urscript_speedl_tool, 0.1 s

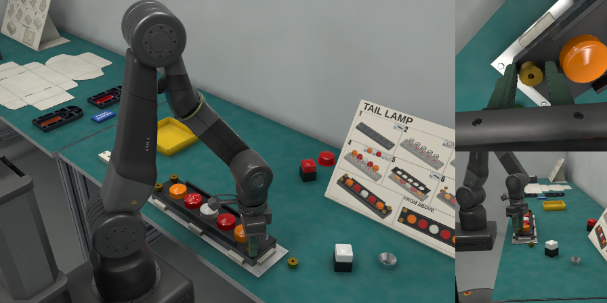R 40 844 845, 0 100 1, -16 -1 99, 32. Base. Camera 902, -1 55 83, 100 2 0

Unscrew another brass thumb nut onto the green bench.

speedl(in_tool([0.000, 0.000, 0.000, 0.00, -0.01, 1.85]), a=5)
rq_move(163)
set_base([0.000, 0.000, 0.00])
